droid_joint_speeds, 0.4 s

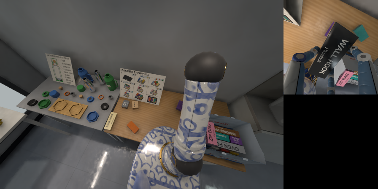R joints -24 31 -46 110 28 51 64, 479 -93 240, 0 -1 -100, -16 -99 1, 82, tips 0 -42 151, 45 28 152, -44 27 152. Torso joints 575. Base. Camera 9 169 848, 55 14 -83, 26 -97 0

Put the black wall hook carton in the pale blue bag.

[0.44, -0.19, -0.05, 0.28, -0.11, -0.14, -0.64, 0.53, 0.000, 0.000, 0.000, 0.000, 0.000, 0.000, 0.000, 0.000, 0.000, 0.000, 0.000, 0.000, 0.000]
